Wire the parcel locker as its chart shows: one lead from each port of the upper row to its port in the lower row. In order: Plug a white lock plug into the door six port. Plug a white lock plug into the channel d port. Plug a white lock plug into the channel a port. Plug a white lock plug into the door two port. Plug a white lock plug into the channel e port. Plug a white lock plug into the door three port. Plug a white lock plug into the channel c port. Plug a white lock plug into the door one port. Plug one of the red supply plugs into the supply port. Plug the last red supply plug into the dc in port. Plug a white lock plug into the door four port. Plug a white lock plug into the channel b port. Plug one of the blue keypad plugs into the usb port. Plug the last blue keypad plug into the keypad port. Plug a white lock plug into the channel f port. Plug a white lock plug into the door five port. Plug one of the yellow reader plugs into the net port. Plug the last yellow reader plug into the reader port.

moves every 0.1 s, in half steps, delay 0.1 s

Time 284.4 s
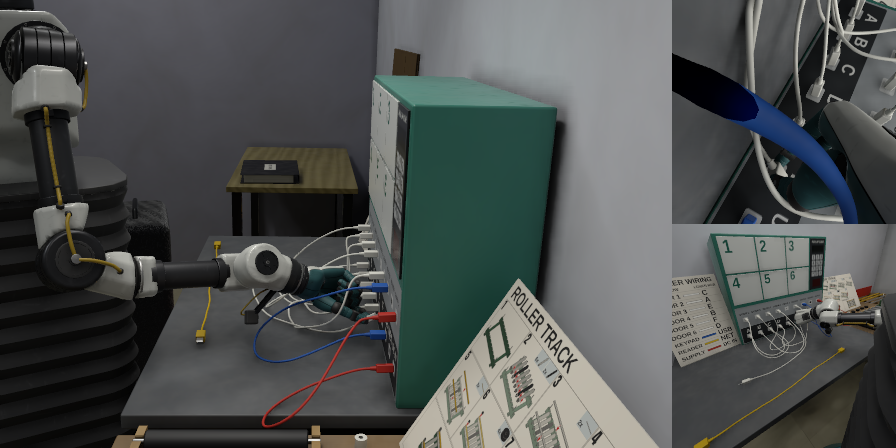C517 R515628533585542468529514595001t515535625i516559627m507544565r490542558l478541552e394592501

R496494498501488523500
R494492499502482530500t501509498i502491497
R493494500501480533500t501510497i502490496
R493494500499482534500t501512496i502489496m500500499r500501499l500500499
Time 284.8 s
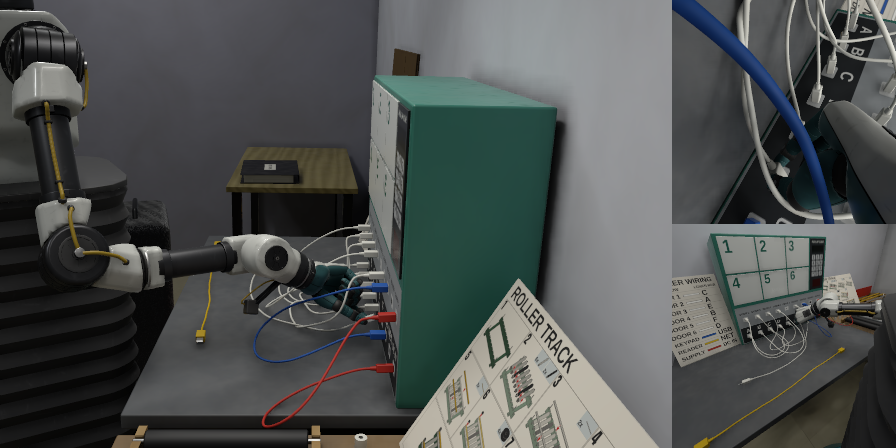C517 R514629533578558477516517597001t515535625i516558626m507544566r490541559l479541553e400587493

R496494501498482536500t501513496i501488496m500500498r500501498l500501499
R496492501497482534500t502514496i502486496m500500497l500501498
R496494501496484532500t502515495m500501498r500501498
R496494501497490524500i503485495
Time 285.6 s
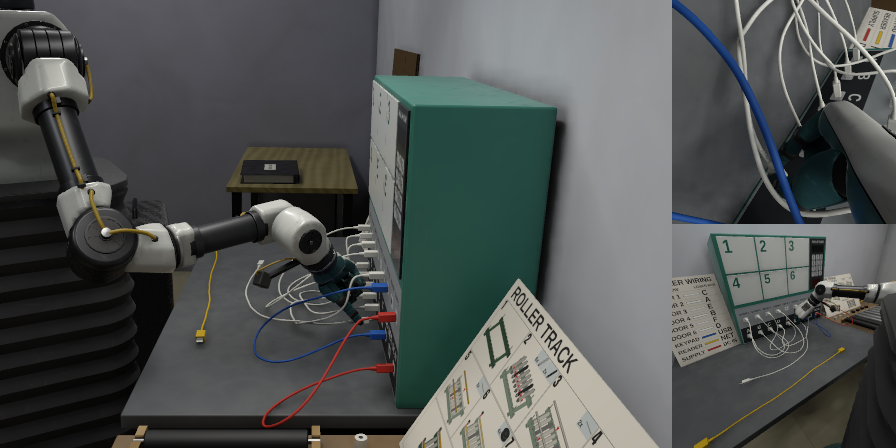C517 R512629533561578485496522598001t514535625i516558626m507545563r490543557l478542551e411581489

R503496501499500506500m499500503
R506494501500502510500r500499502l501499502
R507492503499504513500m500499502
R507492503499504513500
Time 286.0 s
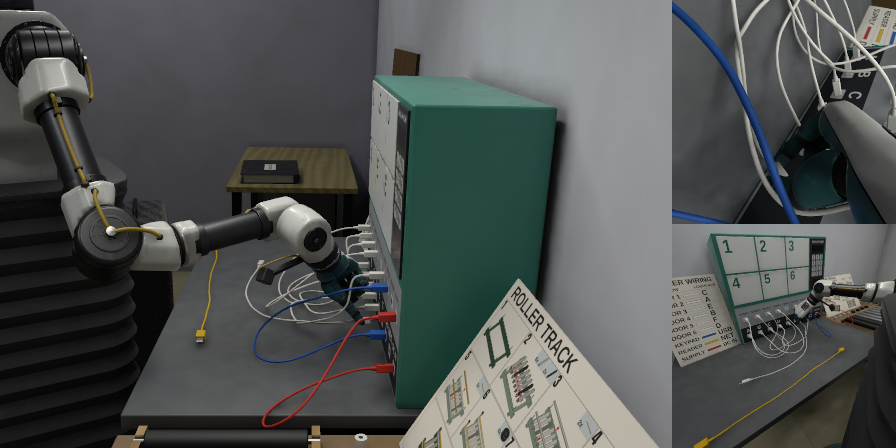C517 R513628533557581484496522598001t514535625i516559626m506544566r490542559l479541553e414580491

R507494503
R508496502
R508498502
R510496500
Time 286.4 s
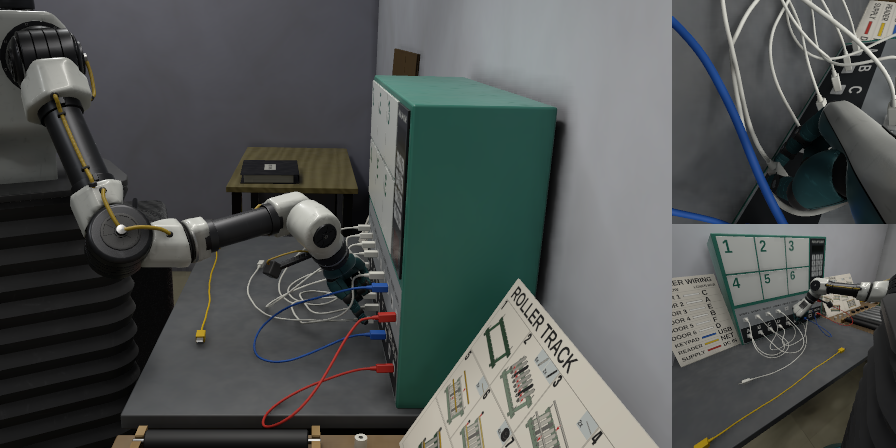C517 R515628533554583484497522598001t514535625i516559626m507544566r490542559l479541553e417580494

R510496500
R508496502
Rt501510497i501490497
Rt500511497i501489497
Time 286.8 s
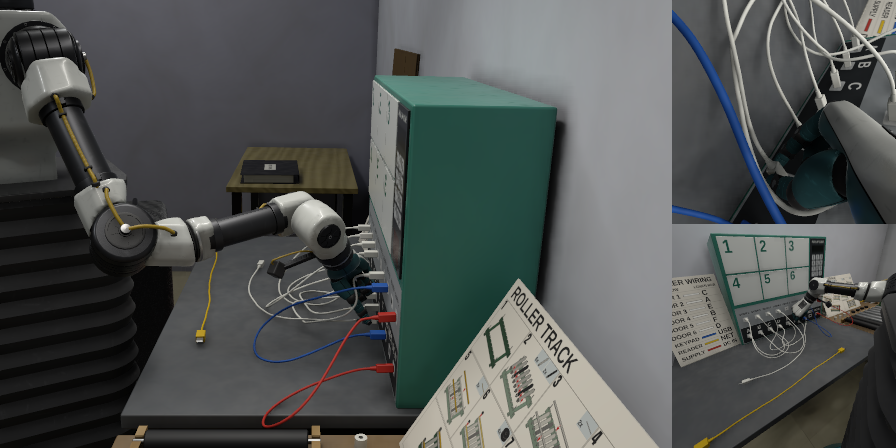C517 R516628533553583484496522598001t516535625i516558626m507544566r490542559l479541553e418580495

Rt500512496i501488496m500501499r500501499l500501499
Rt501513496i502487496m500501498r499501498
Rt501517494i503483494
R506496501497498499500t502527489i504473488
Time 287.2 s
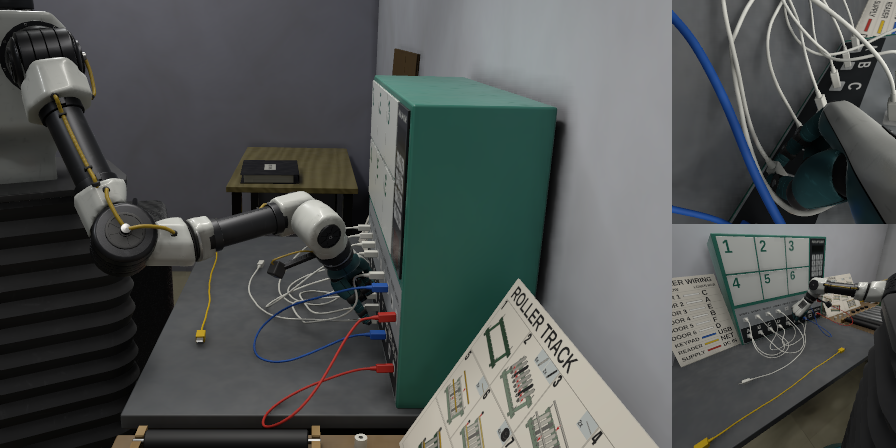C517 R516628533553583484496522598001t516536625i517558626m507545564r490543557l479541552e418580495

R507496500t504537482i506464481
R510496500497496499500i506464480m500500499r500500499l500500499
R512496499498496501500i505464480
R510496500497496502500t505536481
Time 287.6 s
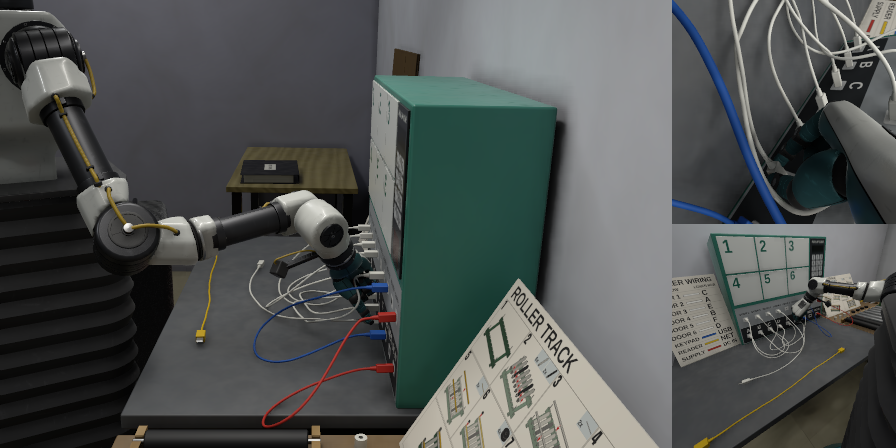C517 R517628533553583484494523597000t515536625i516558626m507545564r490543557l478542552e419580496

R512494499497496499500
R514496500496496498500
R516496499497496499500
R517496500
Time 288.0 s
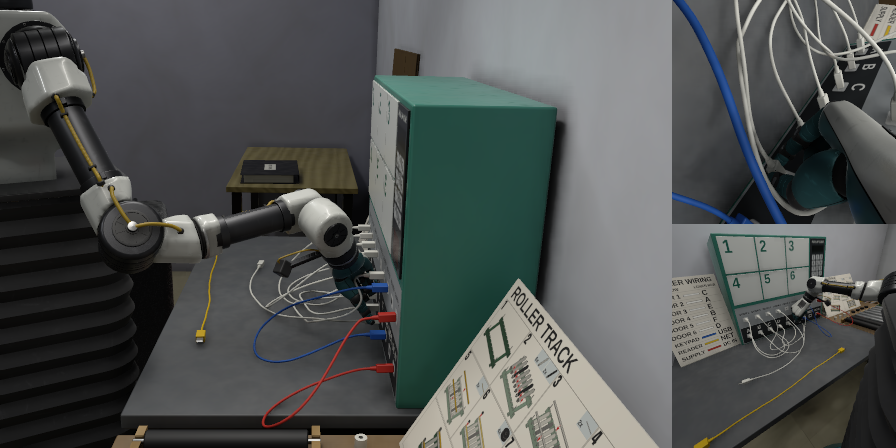C517 R517628532553583484491525596000t516537625i517558626m507545563r490543556l478542551e421580497

R520494501
R523494501
R524494500
hold
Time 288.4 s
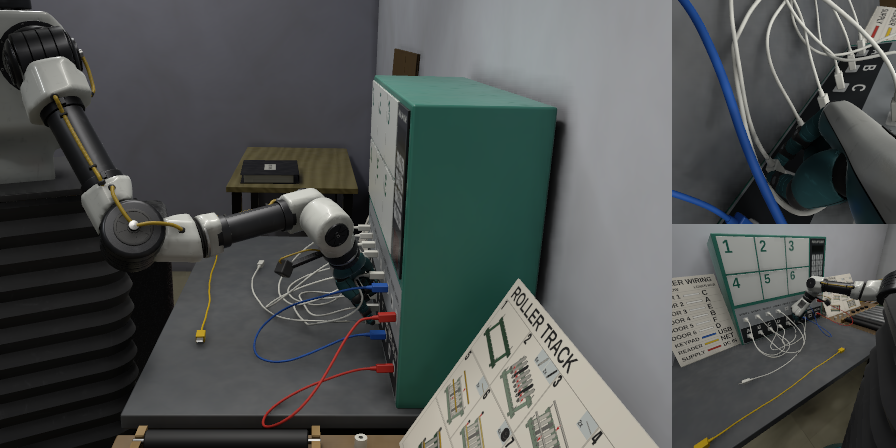C517 R518628532553583484490525596000t517538624i517558626m507545563r490543556l479542550e421580498

hold
hold
R514496500t502532484i506465482
R510496500t500518492i503479490m500499503r500499502l499499502
